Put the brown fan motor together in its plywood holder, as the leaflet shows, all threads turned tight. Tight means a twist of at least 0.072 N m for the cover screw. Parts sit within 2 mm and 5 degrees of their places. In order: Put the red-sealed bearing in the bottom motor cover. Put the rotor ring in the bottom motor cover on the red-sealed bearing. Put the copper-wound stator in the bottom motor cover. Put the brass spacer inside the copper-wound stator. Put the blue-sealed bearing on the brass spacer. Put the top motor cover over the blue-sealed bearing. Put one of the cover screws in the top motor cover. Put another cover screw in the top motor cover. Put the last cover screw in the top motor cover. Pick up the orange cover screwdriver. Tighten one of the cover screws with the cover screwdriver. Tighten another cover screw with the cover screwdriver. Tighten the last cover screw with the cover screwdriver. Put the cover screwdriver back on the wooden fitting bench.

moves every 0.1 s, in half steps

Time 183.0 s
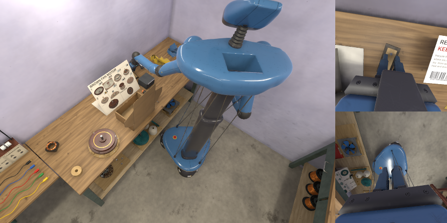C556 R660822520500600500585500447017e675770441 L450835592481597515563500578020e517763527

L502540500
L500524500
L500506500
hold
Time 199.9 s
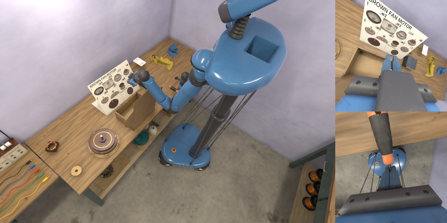C556 R568830524500600499558500581005e647766517 L458753482453575546540473587007e539765438

B492526500
R500498498 B491530500
B490534500
B489537499
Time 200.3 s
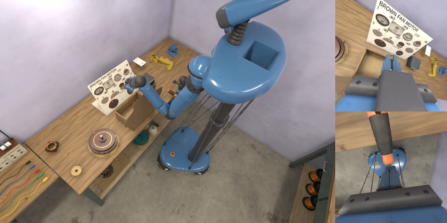C556 R563830512500600500558500581005e642766504 L453753469453575546540473587007e535765425

B488540499
B488543500
B487545500
B487546500
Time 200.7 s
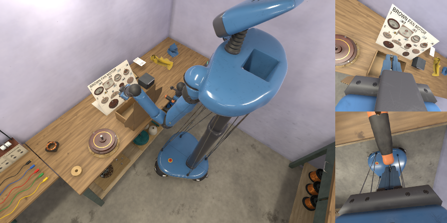C556 R557830493500600500558500581005e636766485 L446753451453575546541472587007e528765407

B486548499
B486549499
B486550500
B486550500
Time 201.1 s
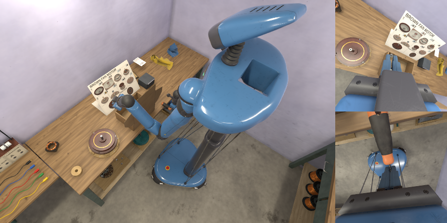C556 R549830472500600500558500581005e628766464 L439753430453575546541472587007e521765386

B485550499
B486549500
B486548500
B487545499
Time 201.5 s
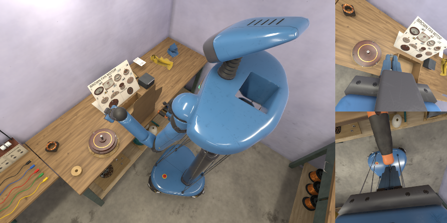C556 R542830451500600500559500581005e621766443 L431753408453575546541472587007e513765365

B487543499
B488541500
B489539500
B490536500
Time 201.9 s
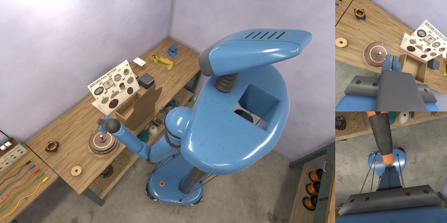C556 R535830433500600500559500581005e614766425 L425753391453575546541472587007e507765347

B491533500
B492529500
B493524500
B494520500
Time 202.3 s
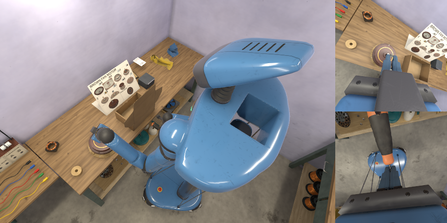C556 R530830420500600500559500581005e610766412 L420753378453575546541472587007e502765334

B495516499
B496512499
B498507500
hold
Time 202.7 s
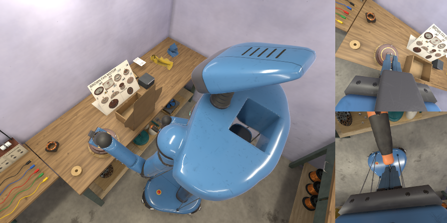C556 R529830415500600500559500581005e608766407 L418753372453575546541472587007e500765329

hold
hold
hold
hold
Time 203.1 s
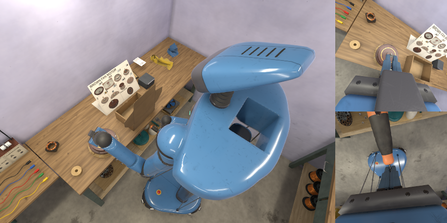C556 R529830415500600500559500581005e608766407 L418753373453575546541472587007e500765329

hold
hold
hold
hold
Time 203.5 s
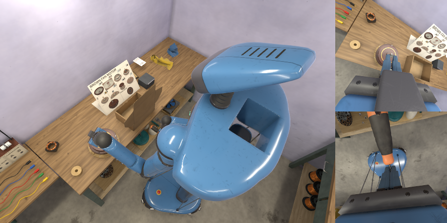C556 R529830415500600500559500581005e608766407 L418753373453575546541472587007e500765329

L500504502498502500500
L498532502487516502500
L496566499477530502500
L494590499471542501500
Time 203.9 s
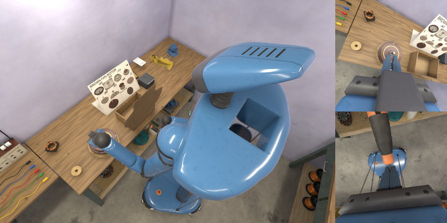C556 R529830415500600500559500581005e608766407 L418760373458579544551480584007e501765329

L492602501469550502500
L492606501469552502500
L492604501471554501500
L492604501472556499500
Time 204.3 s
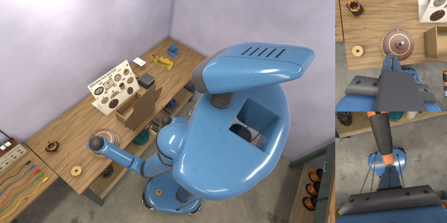C556 R529830415500600500559500581005e608766407 L416783373474588539580497559007e500765329

L492604501474556499500
L492602501478558498500
L492600499482558497500
L494590499484552497500
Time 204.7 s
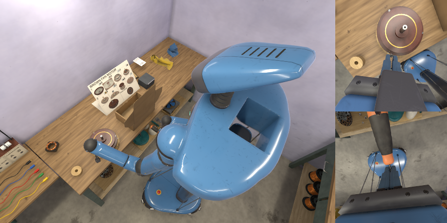C556 R529830415500600500559500581005e608766407 L414807373492595531598502519007e494763331

L496578499488546498500
L496560499491536496500
L496542499494524497500
L498520500498512500500
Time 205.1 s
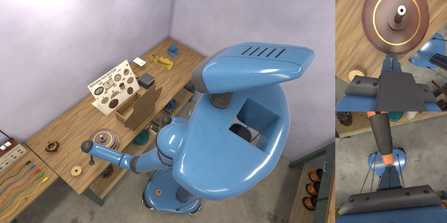C556 R529830415500600500559500581005e608766407 L413821373502597525600500491007e487760334

hold
hold
hold
hold
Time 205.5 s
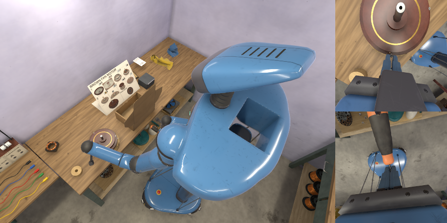C556 R529830415500600500559500581005e608766407 L413821373502597525599500490007e487760334

hold
hold
L498516500
L494530499498502500500
L494526499
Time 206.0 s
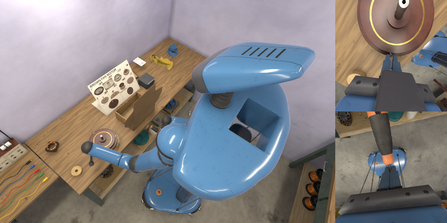C556 R529830415500600500559500581005e608766407 L412825373503597524599500489007e486760334

L498516502
L502512500
L502510500
L500506500
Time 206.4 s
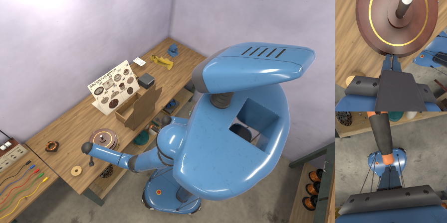C556 R529830415500600500559500581005e608766407 L412827373503597524599500489007e485759334

hold
hold
hold
L500500498
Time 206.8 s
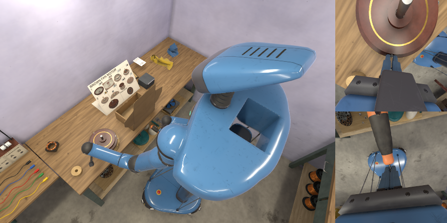C556 R529830415500600500559500581005e608766407 L412827373503597524599500489007e485759334

L501496496
L500494498
hold
L502504500
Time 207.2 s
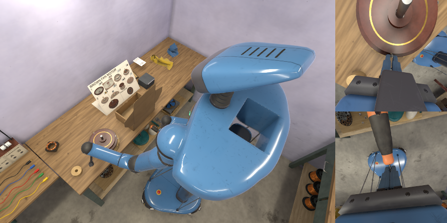C556 R529830415500600500559500581005e608766407 L412827373503597524599500489008e486759334

L502510500
hold
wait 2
L500500498
hold
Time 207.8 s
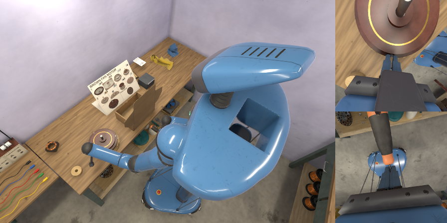C556 R529830415500600500559500581005e608766407 L412828373503597524599500489008e485759334

hold
L500504500
L500508500
L500506500
